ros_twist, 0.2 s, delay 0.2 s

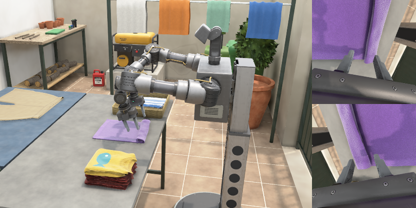R 486 -88 73, -31 6 -95, 95 2 -31, 50. L 486 93 72, -32 -6 -95, -95 2 32, 50. Base. Camera 62 1799 923, 16 -92 -37, -98 -17 1

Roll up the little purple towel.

right_twist: {linear: {x: -0.052, y: -0.001, z: -0.004}, angular: {x: 0.00, y: -0.52, z: -0.04}}
right_gripper: {position: 0.063}
left_twist: {linear: {x: -0.050, y: 0.000, z: 0.000}, angular: {x: -0.04, y: -0.53, z: 0.04}}
left_gripper: {position: 0.062}
cmd_vel: {linear: {x: 0.000, y: 0.000}, angular: {z: 0.00}}
